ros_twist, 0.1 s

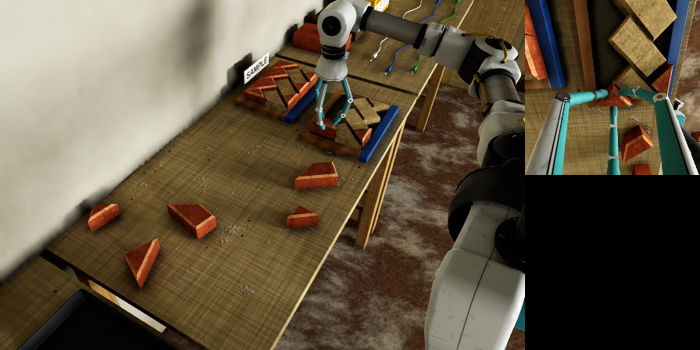R 542 -469 63, -3 2 -100, -90 44 4, 28, tips 0 -17 199, 18 11 200, -18 13 200. Base. Camera 110 427 774, 43 -59 -69, -81 -59 0

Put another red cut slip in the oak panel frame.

twist: {linear: {x: -0.001, y: -0.004, z: -0.019}, angular: {x: -0.01, y: 0.03, z: 0.01}}
gripper: {position: 0.013}
thumb: {thumb_x: 0.000, thumb_y: 0.000, thumb_z: 0.000}
index: {index_x: 0.000, index_y: 0.000, index_z: 0.000}
middle: {middle_x: 0.000, middle_y: 0.000, middle_z: 0.000}
cmd_vel: {linear: {x: 0.000, y: 0.000}, angular: {z: 0.00}}
